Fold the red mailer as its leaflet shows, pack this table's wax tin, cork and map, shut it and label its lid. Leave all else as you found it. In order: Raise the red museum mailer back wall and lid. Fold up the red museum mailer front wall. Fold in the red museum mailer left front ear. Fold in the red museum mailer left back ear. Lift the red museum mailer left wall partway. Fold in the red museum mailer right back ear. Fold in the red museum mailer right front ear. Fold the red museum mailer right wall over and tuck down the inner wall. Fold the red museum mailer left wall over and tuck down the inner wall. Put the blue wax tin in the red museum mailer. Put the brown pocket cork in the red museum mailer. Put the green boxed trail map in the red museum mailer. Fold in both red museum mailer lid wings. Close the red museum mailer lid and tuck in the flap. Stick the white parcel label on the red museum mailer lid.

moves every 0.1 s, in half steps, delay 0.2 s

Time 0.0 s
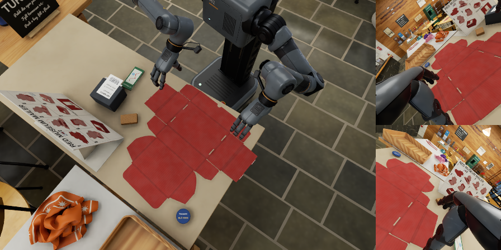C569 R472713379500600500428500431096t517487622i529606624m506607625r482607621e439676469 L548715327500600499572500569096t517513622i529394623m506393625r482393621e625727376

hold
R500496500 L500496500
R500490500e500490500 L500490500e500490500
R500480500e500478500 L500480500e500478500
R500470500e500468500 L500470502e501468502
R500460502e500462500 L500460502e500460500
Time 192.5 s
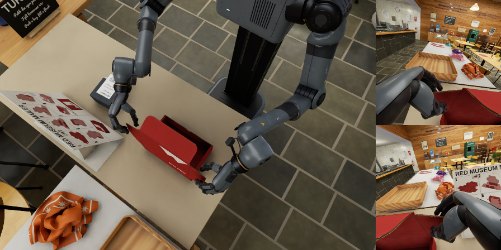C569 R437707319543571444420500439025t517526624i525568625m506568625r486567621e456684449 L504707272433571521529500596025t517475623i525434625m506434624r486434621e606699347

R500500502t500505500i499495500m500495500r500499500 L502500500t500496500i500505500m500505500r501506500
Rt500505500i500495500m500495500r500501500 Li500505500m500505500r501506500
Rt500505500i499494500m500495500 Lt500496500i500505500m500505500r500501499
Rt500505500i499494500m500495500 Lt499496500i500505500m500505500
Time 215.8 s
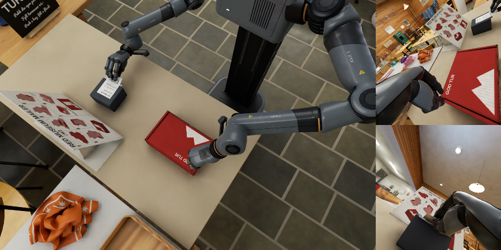C569 R405732394467550420476413456000t517541622i524552625m506554624r487552620e500700482 L503717290500600500596500527005t517464623i524442624m506442624r486442621e610638308

R522430553
R521418550e527460560
R515412539e517458558
R510418525e510462546
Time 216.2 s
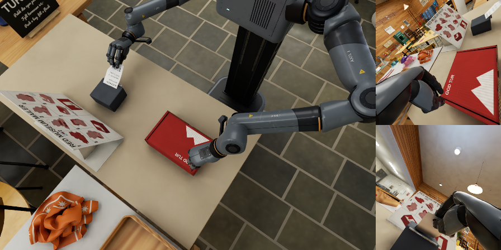C569 R410718405467550420475413456000t517541622i524551624m506554624r487549619e506693495 L503716291500600500596500527005t517464623i524442624m506442624r486442621e610638308

R505450512
R501484502
hold
hold
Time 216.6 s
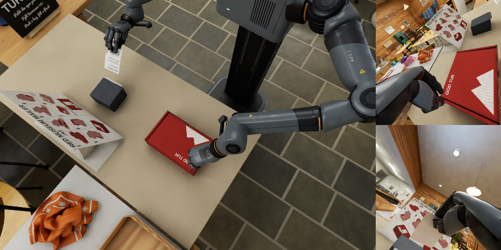C569 R412704409467550420476413456000t517541622i524551624m506554624r487549619e508688501 L503716291500600500596500527005t517464623i524442624m506442624r486442621e610638308

hold
hold
R500500502
R500500502
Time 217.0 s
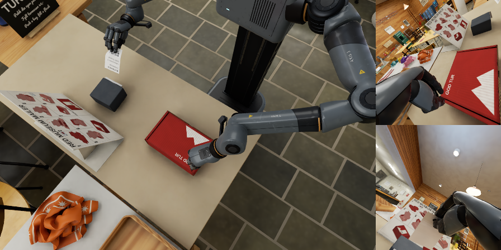C569 R412705409467550420476413457000t517541622i524551624m506554624r487549619e508688501 L503716291500600500596500527005t517464623i524442624m506442624r486442621e610638308

hold
hold
R515500456498506493500
R527500412497512487500m500491495r500499500
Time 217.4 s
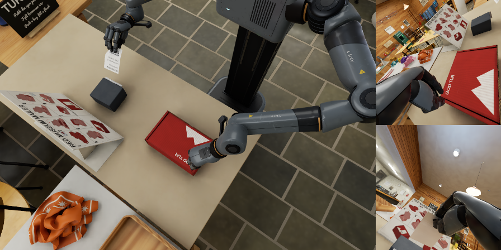C569 R412705410467550420476413457000t517541622i524551624m506554624r487549619e508688501 L503716290500600500596500527005t517464623i524442624m506442624r486442621e610638308

R534498395495514486500e481504495
R534498395495516486500
R534500395496516485500
R533498397496516485500
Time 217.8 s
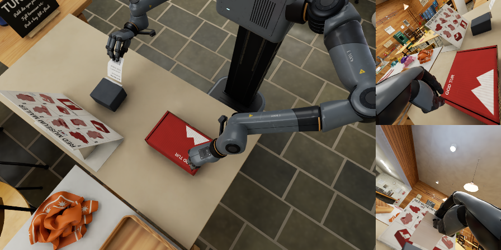C569 R417705392465550421465415462000t517541622i524551624m506553624r487549619e504689500 L503717290500600500596500527005t517464623i524442624m506442624r486442621e610638308

R537498398496514485500
R543498399496514485500e460526451
R550500403496516485500e486540437
R557500407495514486500
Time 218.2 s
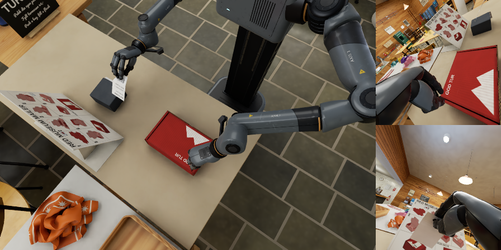C569 R425705370462551423451418470000t517541622i524551624m506553624r487549619e493692492 L503716291500600500596500527005t517464623i524442624m506442624r486442621e610638308

R566498415
R573498421501500502500e517532438
R579500428506494510500e517526448
R584500434509490514500e514520458
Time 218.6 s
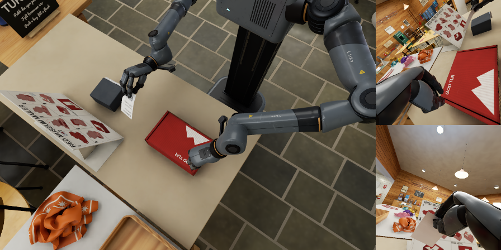C569 R438705350460552425443422476000t517541622i524551624m506553624r487549619e496701478 L503716290500600500596500527005t517464623i524442624m506442624r486442621e610638308

R588500441509488514500e513516464
R592500444508486516500e514512466
R593500446508486516500e514510466
R593498446508486516500e513510464
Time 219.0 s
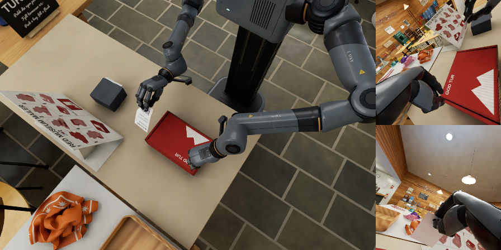C569 R456705336459553425453418467000t517541622i524551624m506553624r487549619e499705469 L503716290500600500596500527005t517464623i524442624m506442624r486442621e610638308

R593500446509488514500e511510462
R588502451507488514500
R555500470504492509500
R519500490
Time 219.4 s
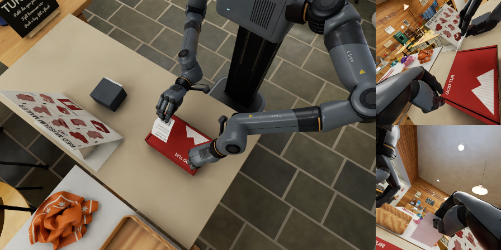C569 R476705324460553425467415458000t517541622i524551624m506553624r487549619e502707461 L503716290500600500596500527005t517464623i524442624m506442624r486442621e610638308

hold
hold
hold
hold
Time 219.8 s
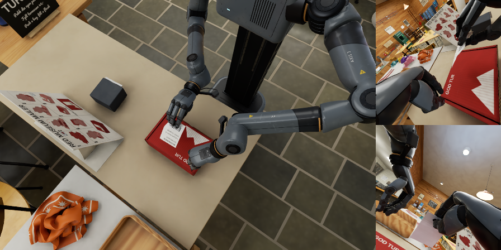C569 R481705322460553425470415457000t517541622i524551624m506553624r487549619e502707459 L503716291500600500596500527005t517464623i524442624m506442624r486442621e610638308

R497524495
R496546493e503502495 L495500503t500498500i500502500m500502500r500503500
R497556495e505502495 L468504521500508500500t500496500i500504500m500504500r500505500
R502556500e500500498 L441510539500514500500t500496500m500505500r500506500
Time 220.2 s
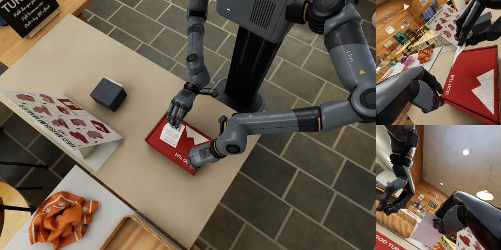C569 R481710321460553425470415457000t517541622i524551624m506553624r487549619e503707459 L503716291500600500596500527005t517464623i524442624m506443624r487443621e610638308

R506556510e503500505 L429514547500518500500t500496500i500504500m500505500
R508552516500502500500 L429516549500518500500t500499500i500501500m500500499
R512552519t505521491m500491495r500499500 L431520549500518500500t500495498i500503499m500501499
R515548516 L435526546500518500500t501491497i500505498m500502499
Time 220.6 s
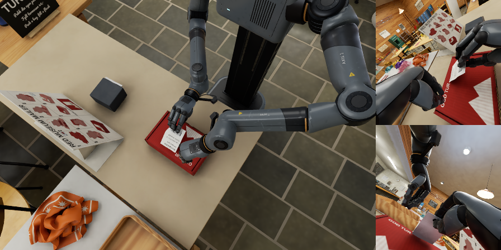C569 R481721322460552425470415457000t517541622i524551624m506553624r487549619e504707460 L491719298500600500599500516000t517460624i524446625m506448624r487448621e597642307

R508530510 L440538543500518502500t501490497i500506498
L446546538500516502500t501498500i500502500m500501501
L467542525
L490530508500502500500m500501500
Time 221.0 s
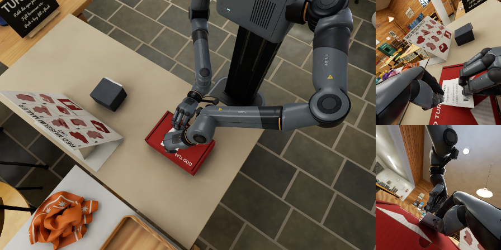C569 R483729325460552425470415457000t517541622i524551624m506553624r487548619e504707461 L477726308500600500600500503000t517457623i524447624m506448624r487449621e583648309

L502528500t500497499
L502526499i500503499
L504522501e495506503
L504522499t501493498i500504499m500501500
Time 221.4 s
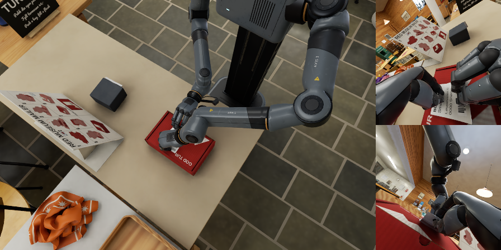C569 R483728325459552425470415457000t517541622i524551625m506552624r487548619e504707460 L473732310499600500600501500000t517459623i524448625m506449624r487449621e581651311

Lt501489497i500506498m500502499
Rt503516493i499487494m500494496
Rt501506498i500496498m500498499 Lm500502499
Rt500499500i500501500m500501500r500501500 Lt501491497
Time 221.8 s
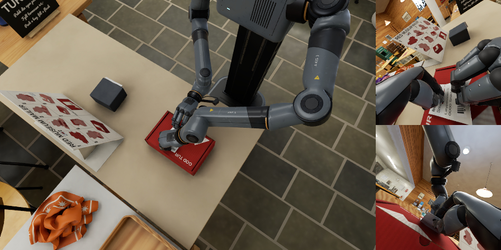C569 R483728325459552425470415457000t517541622i524551625m506552624r487548619e504707460 L474732311499600500600501500000t516458623i524448625m506449624r487449621e581650310

Rt500499500i500501500m500501500r500502500 Lt501492497i500505498
Rt500498500i500502500m500502500r500503500
Rt500498500i500502500m500503500r500503500 Lt501491497
Rt500494500i501507500m500506500r499508501 L502522499t502490497i500506498m500503499
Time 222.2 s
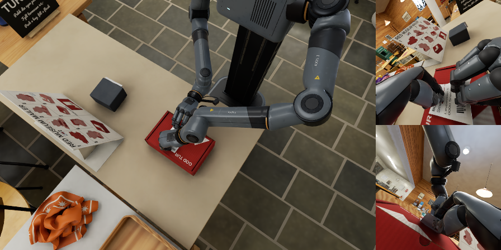C569 R483728325459552425470415457000t517539623i524553625m506554624r487549619e504707460 L474732311499600500600501500000t516458623i524448625m506449624r487449621e581650310

Rt501490500i501510500m500508500r499508500
Rt501489500m500507501r499509501
Rt501492500r499508501 Lt501492497i500505498m500502499
Rt501495500 Li500504498
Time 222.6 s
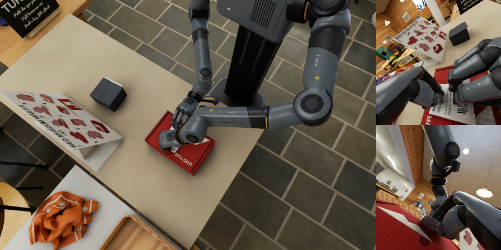C569 R483728325459552425470415457017t516529623i525562624m506562624r486558620e504707460 L474732311500600500600500500000t516458624i524448625m506450624r487449621e580650310

Rm500501500
Rt501499500r500502500 Lt501490497i500506498
Rt501500500r500501500 Lt502489496
Rt501501500
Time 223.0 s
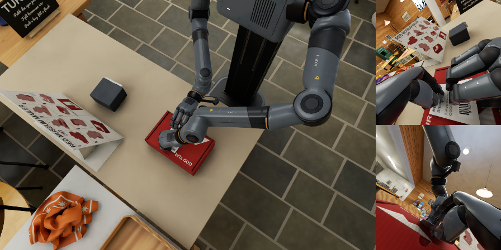C569 R483728325459552425470415457023t517524623i525564625m506564625r486564621e504707460 L474732311500600500600500500000t516458623i524448624m506450624r487449621e580650310

Rt501502500 Lt501490497
R500502500t501503500
R501500502t500503500
R503500505t500503500 Lt501491497i500505498
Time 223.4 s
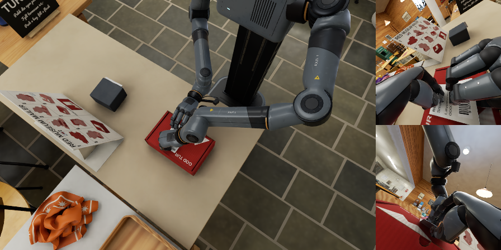C569 R484728325459552425470415457021t517526623i525564625m506564624r486564621e504707461 L474732311500600500600500500000t516458624i524448625m506450624r487449621e580650310

R504500507 Lt501492497i500504498
R506498510t500502500
R509496514 Lt501491497i500505498
R515492522t500502500 Lt502489496i499506498
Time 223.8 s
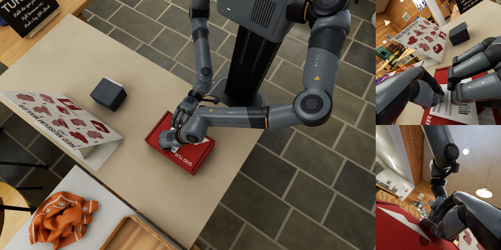C569 R484728326459552425470415457020t517528624i525564625m506564624r486564621e505707462 L474732311500600500600500500000t516458623i524448624m506450624r487449621e580650310

R521486532
R524484539
R522484544502500499500t500498500i500503500m500503500r500503500
R493484556504496499500t500492500i501508500m500508500r499508500
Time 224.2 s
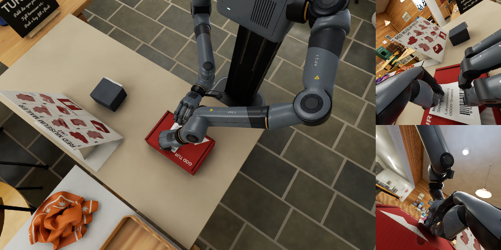C569 R489725333460552425470415457018t517529624i525564625m506564624r486564621e508706468 L473732311499600500600501500000t517458623i524448625m506450624r487449621e580650310

R458484564509492498500t500486500i501513500m500514500r499511500e472472572
R436482561509490498500t500484500i501515500m500515500r499511500e453468569
R426480552509490498500r499511500 L502518499
R419478538511490498500 L503502497
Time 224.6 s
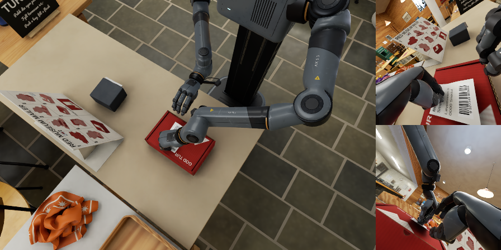C569 R483721346464556426471418451043t517517624i526576625m506577625r485575621e503700483 L473732311499600500600501500000t517458623i524448625m506450624r487449621e581651310

R416476525511490498500m500502500 L504484499
R413472518509490498500 L514476518
R415470521509490498500 L528480538
R417470521511490498500 L526500537
